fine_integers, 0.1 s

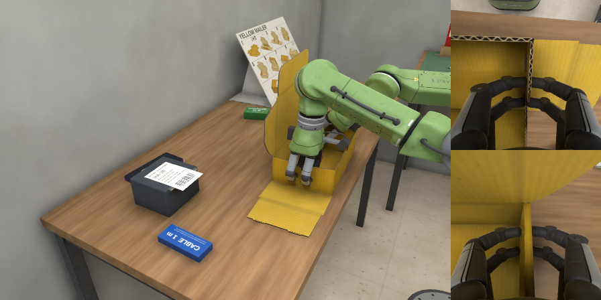R 574 -119 30, 67 -4 -74, 0 -100 5, 10, tips 18 -13 131, 18 13 131, -18 12 131, -18 -17 131. L 532 108 26, 6 1 -100, -1 100 1, 0, tips 18 10 129, 18 -5 129, -18 -6 129, -18 8 129. Base. Camera 322 805 512, 46 -75 -48, -87 -50 -5
57430,-11923,2995,28884,357,11108,957,1794,-1266,13091,1842,1291,13097,-1842,1167,13104,-1842,-1716,13082,53211,10810,2591,-96,30864,91,0,1845,998,12918,1842,-468,12911,-1842,-649,12910,-1842,834,12903,0,0,0

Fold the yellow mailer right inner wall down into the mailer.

57499,-11937,2328,28906,346,11061,38,1794,-766,12691,1842,291,12497,-1842,267,12504,-1842,-616,12582,53156,10817,2201,-60,30958,100,0,1845,578,12700,1842,237,12497,-1842,129,12553,-1842,-5,12550,-7,10,4
